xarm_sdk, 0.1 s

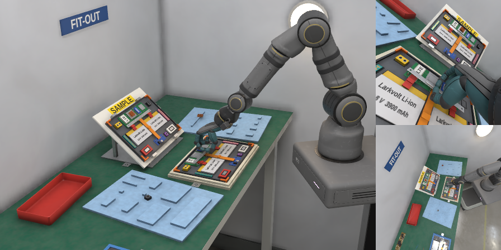R 465 -134 33, 10 12 -99, 77 -64 0, 0, tips 15 31 91, 16 45 92, 5 38 53. Base. Camera 716 1253 764, -13 -90 -41, -99 15 -3
arm.set_servo_cartesian([464.5, -134.2, 32.6, -179.9, -8.8, 50.4])
arm.set_gripper_position(0)
arm.move_thumb(15.3, 31.2, 91.1)
arm.move_index(15.9, 45.3, 92.4)
arm.move_middle(5.5, 38.0, 52.9)
base.move(0.0, 0.0, 0.0)

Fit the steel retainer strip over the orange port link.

arm.set_servo_cartesian([464.3, -133.8, 25.9, -179.9, -8.8, 50.4])
arm.set_gripper_position(1)
arm.move_thumb(16.4, 37.3, 88.0)
arm.move_index(16.9, 39.5, 89.2)
arm.move_middle(5.5, 38.0, 52.8)
base.move(0.1, 0.1, 0.0)
